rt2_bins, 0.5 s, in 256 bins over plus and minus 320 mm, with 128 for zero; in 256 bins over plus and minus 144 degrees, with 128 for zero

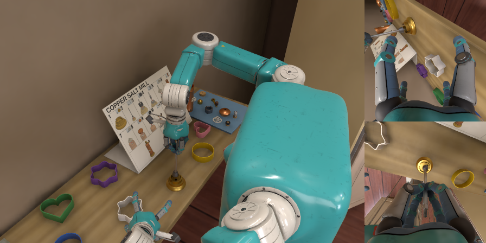R 337 -72 990, 0 -1 -100, -65 -76 1, 2, tips 0 -6 122, 6 0 123, 0 9 123, -9 0 124. L 339 144 910, 28 -77 -58, -66 28 -70, 126, tips 0 73 123, 73 0 123, 0 -73 123, -73 0 123. Base. Camera 56 627 1697, 28 -74 -62, -93 -36 1

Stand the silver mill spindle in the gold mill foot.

0 128 128 127 128 128 128 255 128 128 128 128 128 128 128 128 128 128 128 128 128 128 128 128 128 128 0 128 128 128 128 128 128 128 128 128 128 128 128 128 128 128
